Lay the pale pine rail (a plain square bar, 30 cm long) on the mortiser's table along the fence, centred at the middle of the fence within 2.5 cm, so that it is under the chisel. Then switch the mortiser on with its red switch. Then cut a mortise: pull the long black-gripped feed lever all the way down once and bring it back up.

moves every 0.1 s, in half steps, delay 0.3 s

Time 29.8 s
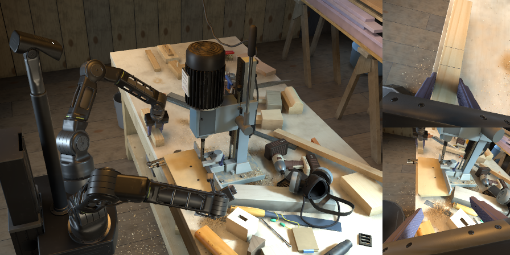C534 R525780560507561579588459524110e439717502 L457831730487592537595500531045e398721687

L499480497
hold
hold
hold
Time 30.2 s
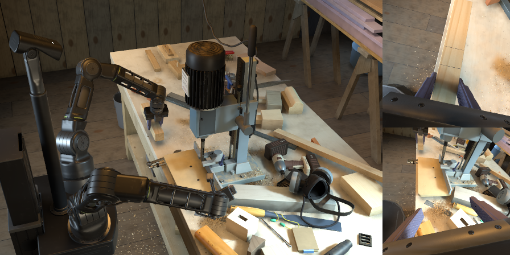C534 R525780560507561579588459524110e439717502 L457822730487592537595500531045e394718685

hold
R498494499 L498492499
R498480499e501484498 L498478499e500482500
R498464499e501466498 L498462499e502464501
R499456497e502456501 L498454499e502456501
R496458499e502458501 L498456499e502458501
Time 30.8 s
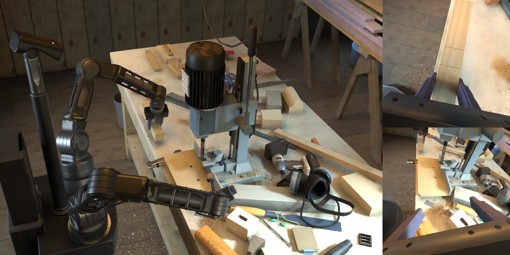C534 R525780560507561579588460524110e438715502 L457821730487592537595501531045e394717685

R498464499e501464498 L498462499e502462501
R498480499e501478496 L498476499e501478503
Le501494503
hold
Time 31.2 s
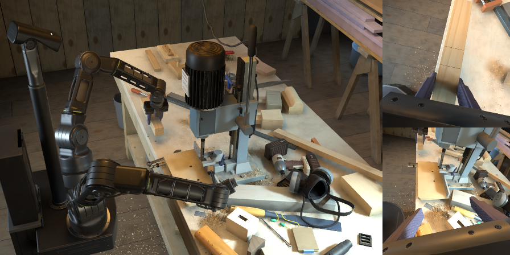C534 R525771560507561579588459524110e439708502 L457813730487592537595500531045e394709685

R498496499
hold
hold
L505498472
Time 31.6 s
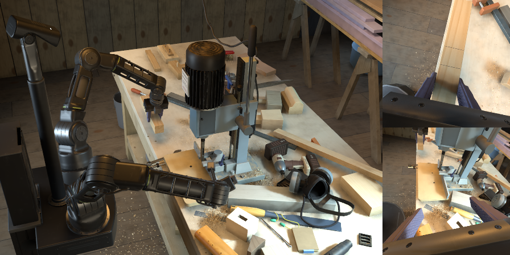C534 R525769560507561579588460524110e439705502 L457810730487592536595501532045e394706685

L513498431
L520496403
L520496397502500501500
L520498397
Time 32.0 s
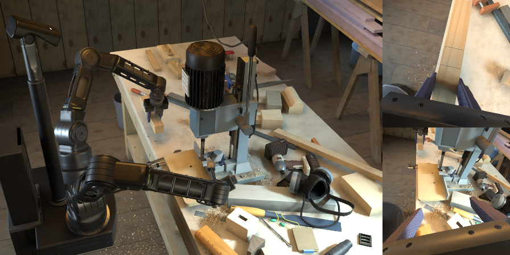C534 R525769560507562579588459524110e439705502 L458810728487592536595500532045e395706685

L520498399
L520498399
L520500399e532508494
L522500398e537510491
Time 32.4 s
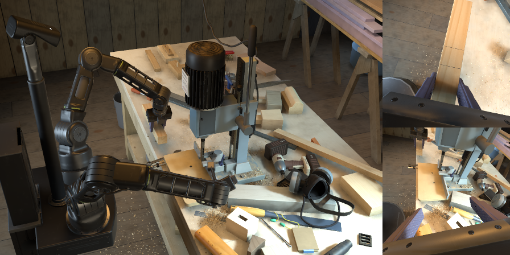C534 R526769560507561579588459524110e439705502 L463810706487592537595500532045e399704681

L521498400e545502473
L523498400e548494457
L526498399e550494447
L526498399e548494440
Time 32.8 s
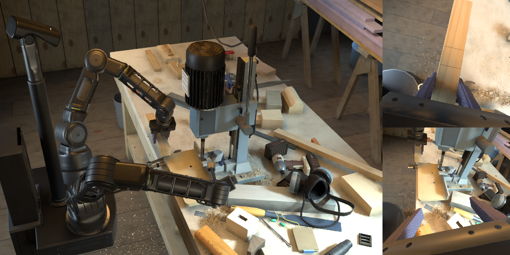C534 R526769560507561579588459524110e439705502 L468811683487592537595500532045e406706678

L527498402e546496433
L527498402e543498428
L529498402e541500423
L531498403e538504418
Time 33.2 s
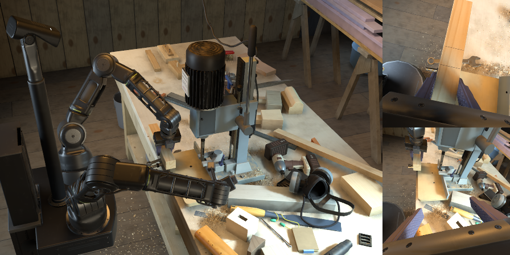C534 R526769560507561579588459524110e439705502 L474811658487592537595501532045e420704663

L531500403e534508412
L539502410e532514412
L551502424e532524412
L563506458e532532424
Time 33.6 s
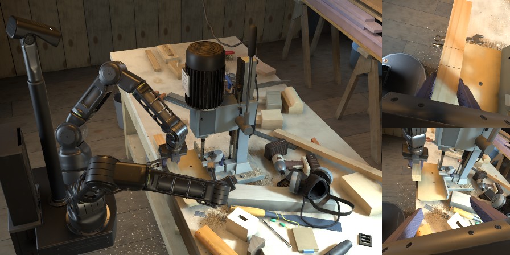C534 R526769560507561579588459524110e439705502 L481811636487592537595501532045e429706645

L573510495501500498500e533538446
L574512523e537542472
L569514532e539548492
L551516530e532542500
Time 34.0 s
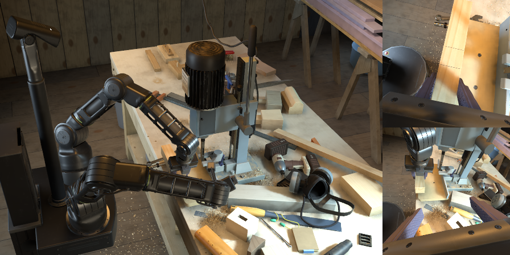C534 R526769559507561579588459524110e439705502 L492813623486592537595501532045e434710631

L530518519
L513512511
hold
hold
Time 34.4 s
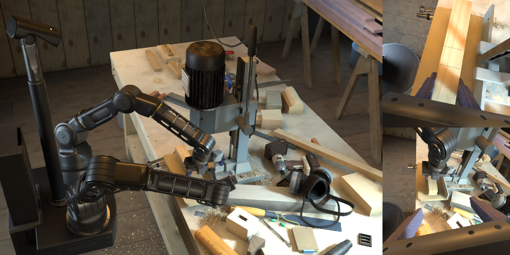C534 R526769560507561579588460524110e439705502 L507816627487592537595501532045e442720628

hold
L497498501
L497500501500500500520
hold
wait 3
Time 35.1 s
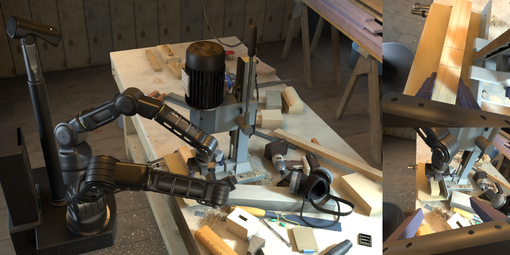C534 R526769560507561579588459524110e439705502 L509818628487592537595500532045e444722628

hold
hold
hold
L497488497
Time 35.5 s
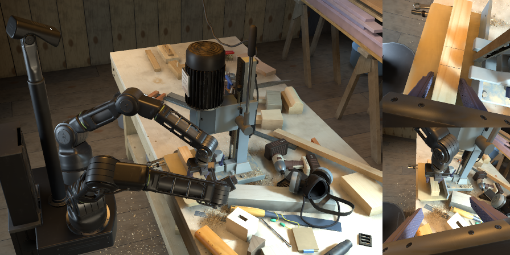C534 R526769560507561579588459524110e439705502 L509818628487592537595500532065e444722628

L499450483500504500500e487486483
L498422474500512500500e475472475
L488442485503534499500
L477478507503552499500
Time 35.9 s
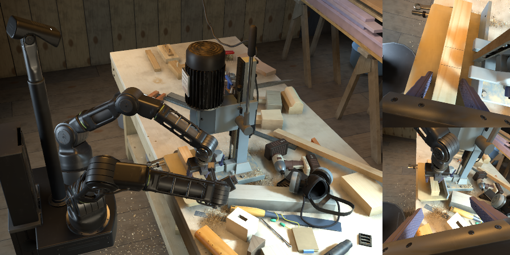C534 R526769560507561579588460524110e439705502 L509814627488592537595500531065e442720626

L473494516503560499500
L473498516503562499500
L474498514504560499500
L474498514504560499500
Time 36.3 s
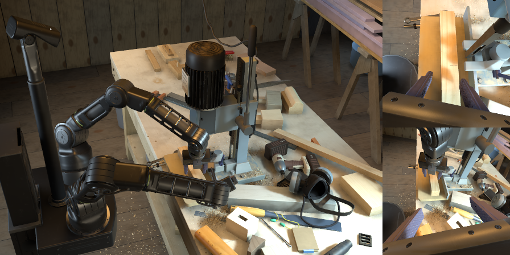C534 R526769559507561579588460524110e439705502 L506806626500592540600499502065e435712626

L474498514503562499500
L472500514503560499500
L470500513503560499500
L474506514502560501500
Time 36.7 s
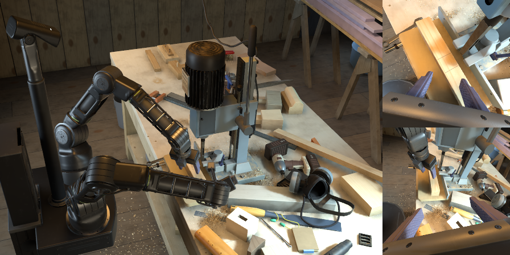C534 R526769559507561579588460524110e439705502 L500806629522590537587499450065e421699635

L479524518502560501500
L487542525503556499500
L507546528500546500500
L530540529500532500500
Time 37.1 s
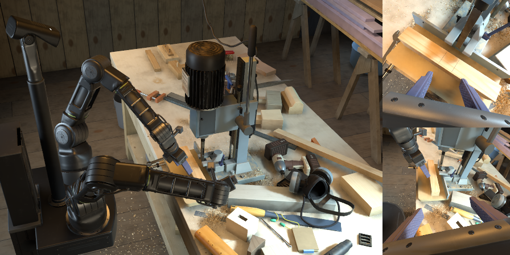C534 R525769560507561579588459524110e439705502 L495809633538589525555500416065e411694644

L545524528500514500500
L551506524
L543498517
L528498512
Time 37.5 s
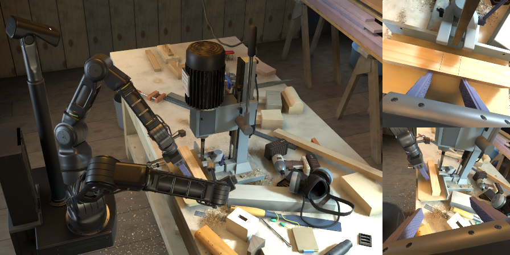C534 R526769560507561579588459524110e439705502 L501818639543589515532501405065e415697648

L511498506
L504496501
L504496501499500497500
L503498503
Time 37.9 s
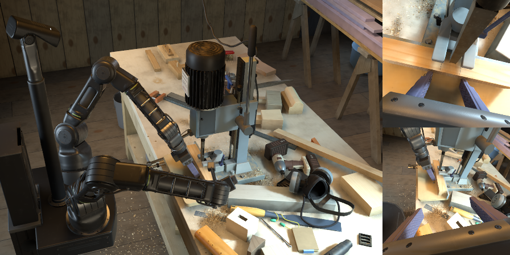C534 R525769560507561579588459524110e439705502 L507818641542590515532501405065e419699649

hold
L497488503501500498540
L472458501503500492540
L444430498504500489540
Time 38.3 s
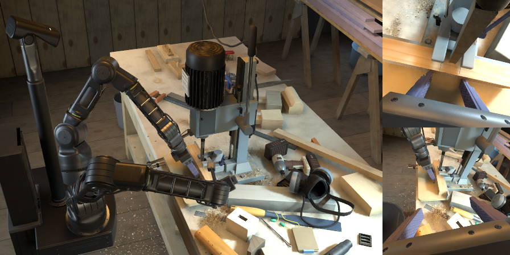C534 R525769560507561579588459524110e439705502 L507818641542589514532500405065e419700649

L435414505505500485540
L439410517506500483540
L447410526506498481536
L452408534507498479500
